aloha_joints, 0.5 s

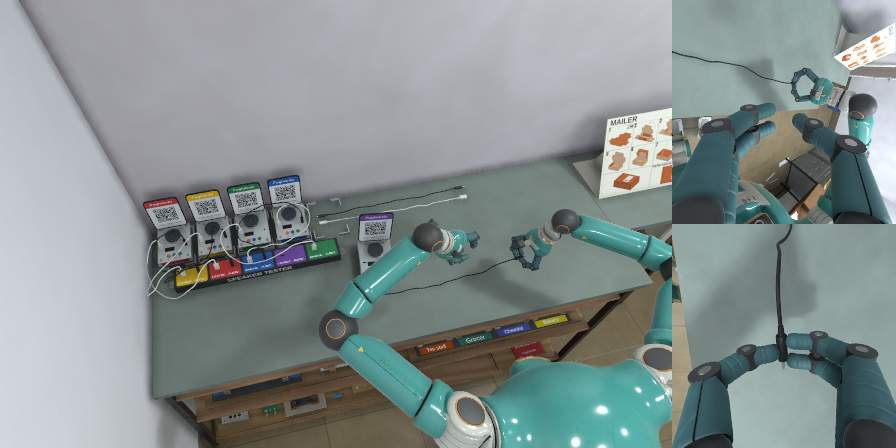R joints 84 69 -62 99 -90 73 -137, 544 -209 90, 15 22 -96, 98 9 17, 6, tips 0 -13 128, 12 10 130, -12 10 130. L joints 98 66 -50 109 -73 64 -12, 493 36 304, 19 -67 -72, 13 -71 69, 18, tips 0 18 145, 12 -17 147, -12 -17 147. Torso joints 435. Base. Camera -122 536 1388, 58 -13 -80, -23 -97 -1
[1.702, 1.159, -0.868, 1.905, -1.278, 1.121, -0.201, 0.14, 0.000, 0.018, 0.145, 0.012, -0.017, 0.147, -0.012, -0.017, 0.147, 1.473, 1.207, -1.082, 1.735, -1.574, 1.276, -2.399, 0.05, 0.000, -0.013, 0.128, 0.012, 0.010, 0.130, -0.012, 0.010, 0.130, 0.435, 0.000, 0.000, 0.000]

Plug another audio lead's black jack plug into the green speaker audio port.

[1.691, 1.165, -0.868, 1.926, -1.286, 1.110, -0.190, 0.14, 0.000, 0.018, 0.146, 0.012, -0.017, 0.147, -0.012, -0.017, 0.147, 1.418, 1.281, -0.936, 2.009, -1.590, 0.997, -2.304, 0.00, 0.000, -0.010, 0.127, 0.012, 0.006, 0.128, -0.012, 0.007, 0.128, 0.436, 0.000, 0.000, 0.000]
